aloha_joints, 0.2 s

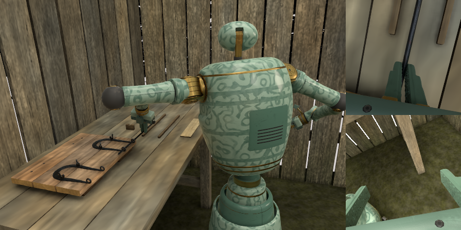R joints -33 55 21 85 -64 65 -114, 337 -475 728, 57 62 -54, 68 -72 -13, 110. L joints 71 99 -77 138 -129 68 -16, 373 379 868, 32 -8 -94, -64 -75 -15, 7. Torso joints 249. Base. Camera -999 704 1448, 89 -31 -34, -35 -94 -5
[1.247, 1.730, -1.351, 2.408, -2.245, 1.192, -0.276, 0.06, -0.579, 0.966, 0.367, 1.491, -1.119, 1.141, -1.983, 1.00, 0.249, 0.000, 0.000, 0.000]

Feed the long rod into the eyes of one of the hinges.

[1.301, 1.872, -1.435, 2.389, -2.062, 1.115, -0.436, 0.00, -0.579, 0.966, 0.367, 1.490, -1.119, 1.141, -1.984, 1.00, 0.249, 0.000, 0.000, 0.000]
